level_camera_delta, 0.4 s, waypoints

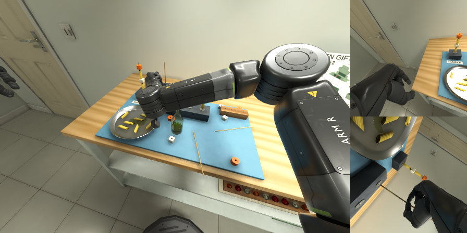R -35 254 471, 56 16 81, -83 9 55, 0, tips 18 38 107, 19 51 108, 7 44 64, -10 42 57, -22 42 52. L -402 158 253, 22 97 12, 47 0 -88, 9, tips 14 -30 125, 15 -64 125, 6 -44 74, -9 -41 65, -21 -39 59. Base. Head -8 35. Camera 408, 2 70 72, 100 -2 0

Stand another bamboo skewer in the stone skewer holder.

R500511500t501504498i501495497m500500501r500500500l501499501 L500500500500500500501t500500500i500499500m500500500r500500500l500500500 B500500500
